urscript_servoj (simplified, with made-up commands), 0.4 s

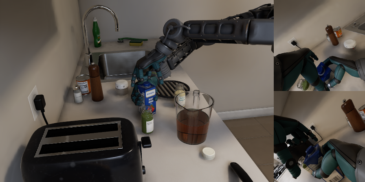R joints 80 4 -104 43 20 14 151, 741 139 73, -2 96 -27, 100 2 0, 41, tips 14 11 124, 23 65 125, 5 69 124, -11 72 121. L joints 105 22 -108 66 80 -58 51, 734 123 135, 0 -1 -100, -100 -2 0, 68, tips 15 10 124, 15 -103 124, 6 -44 74, -10 -40 66. Torso joints 398. Camera 841 946 525, -7 -89 -45, -99 10 -5
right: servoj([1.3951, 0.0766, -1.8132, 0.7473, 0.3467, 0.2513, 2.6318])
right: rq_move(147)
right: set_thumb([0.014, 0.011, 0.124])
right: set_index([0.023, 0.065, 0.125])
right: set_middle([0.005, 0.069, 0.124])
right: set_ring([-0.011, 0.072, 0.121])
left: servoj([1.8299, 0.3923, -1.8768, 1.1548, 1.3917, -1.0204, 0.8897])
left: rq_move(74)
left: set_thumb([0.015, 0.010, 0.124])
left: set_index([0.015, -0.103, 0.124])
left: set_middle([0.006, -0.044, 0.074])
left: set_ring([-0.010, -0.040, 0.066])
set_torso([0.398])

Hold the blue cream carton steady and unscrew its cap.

right: servoj([1.3841, 0.0729, -1.8118, 0.7190, 0.3378, 0.2895, 2.6161])
right: rq_move(121)
right: set_thumb([0.014, 0.006, 0.124])
right: set_index([0.023, 0.071, 0.125])
right: set_middle([0.005, 0.074, 0.124])
right: set_ring([-0.011, 0.078, 0.121])
left: servoj([1.7729, 0.4412, -1.7790, 1.1208, 1.5161, -0.9455, 0.4770])
left: rq_move(157)
left: set_thumb([0.015, -0.012, 0.125])
left: set_index([0.015, -0.078, 0.126])
left: set_middle([0.006, -0.043, 0.074])
